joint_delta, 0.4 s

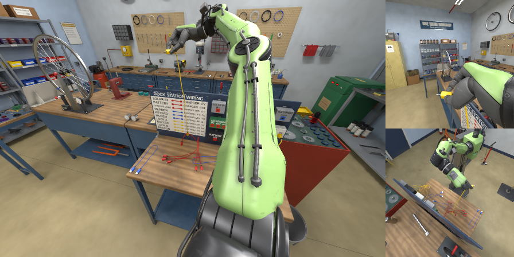R joints -16 124 34 68 163, 503 -589 667, 49 50 -71, 87 -39 32, 1, tips 15 36 123, 17 59 125, 7 45 63, -10 44 56. Torso joints 822. Base. Head -60 36. Camera 94 -77 714, 41 -70 -58, -86 -50 0

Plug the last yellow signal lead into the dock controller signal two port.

R500500500500500499t505525489i503475488m500500500r500500500 B500500500
